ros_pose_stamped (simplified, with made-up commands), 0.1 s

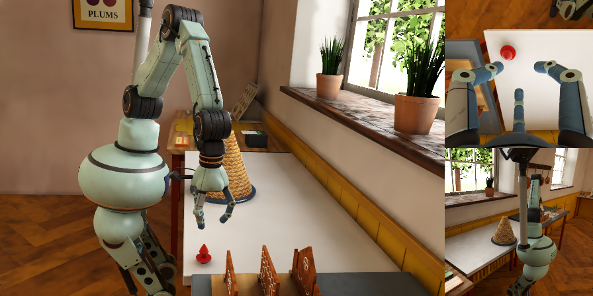R 200 -467 915, 0 2 -100, 50 87 1, 58, tips 0 -37 146, 32 18 147, -32 19 146. Base. Camera 134 -1335 1359, 10 96 -28, 99 -9 5
pose: {position: {x: 0.2004, y: -0.4672, z: 0.9146}, orientation: {x: -0.259, y: -0.966, z: -0.007, w: 0.002}}
gripper: {position: 0.0579}
thumb: {thumb_x: 0.0000, thumb_y: -0.0368, thumb_z: 0.1464}
index: {index_x: 0.0318, index_y: 0.0182, index_z: 0.1465}
middle: {middle_x: -0.0322, middle_y: 0.0189, middle_z: 0.1463}
base: {forward: 0.0000, left: 0.0000, turn_left: 0.000}

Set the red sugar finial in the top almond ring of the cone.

pose: {position: {x: 0.1974, y: -0.4824, z: 0.8896}, orientation: {x: -0.259, y: -0.966, z: -0.002, w: 0.001}}
gripper: {position: 0.0581}
thumb: {thumb_x: 0.0000, thumb_y: -0.0362, thumb_z: 0.1463}
index: {index_x: 0.0315, index_y: 0.0182, index_z: 0.1464}
middle: {middle_x: -0.0320, middle_y: 0.0189, middle_z: 0.1462}
base: {forward: -0.0001, left: -0.0002, turn_left: 0.000}
